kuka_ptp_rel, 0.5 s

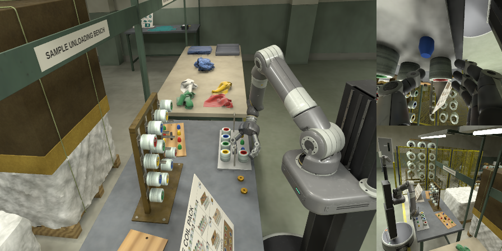R joints 67 50 -18 104 14 90 75, 235 -359 57, 37 61 -70, -84 54 3, 67, tips 0 -46 176, 30 44 178, 0 44 178, -30 44 178. Torso joints 761. Base. Camera 591 766 902, -5 -87 -50, -99 9 -5

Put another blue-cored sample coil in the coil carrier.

PTP_REL {A1 -0.42, A2 -9.40, A3 -0.20, A4 2.99, A5 -3.84, A6 5.32, A7 -2.15}
GRIP(67.3)
